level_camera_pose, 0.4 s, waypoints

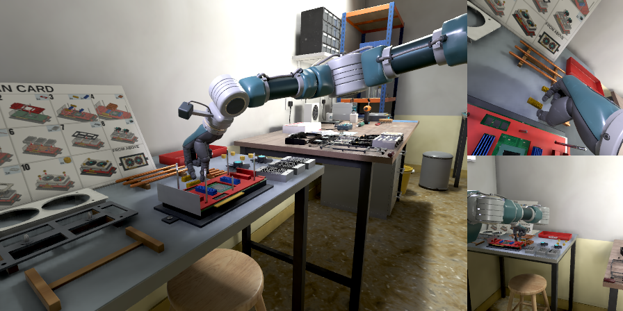R -96 187 621, 0 100 0, -72 0 70, 11, tips 15 28 125, 15 65 126, 6 43 74, -10 40 66, -21 39 60. Base. Camera 213, -1 22 98, 100 3 0
R476547405500600500428500570011t500500500i500500500m500500500r500500500l500500500 B500500500

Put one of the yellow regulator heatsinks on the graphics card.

R476549405500600500428500570011
